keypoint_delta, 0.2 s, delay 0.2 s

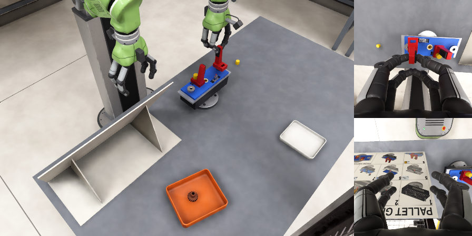R -122 579 579, 0 100 0, 70 0 71, 79, tips 19 -48 146, 18 47 146, -18 48 147, -18 -48 147. L 137 613 782, 6 100 3, -69 6 -72, 9, tips 18 11 145, 18 -14 146, -18 -4 145, -18 4 145. Base. Camera 828, 0 80 60, 100 -1 0

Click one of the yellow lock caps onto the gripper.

R500500500497500497503500503t500500500i500500500m500500500r500500500 L491501491505499507493500493t500469481i499547463m500543463r500457463 B500500500
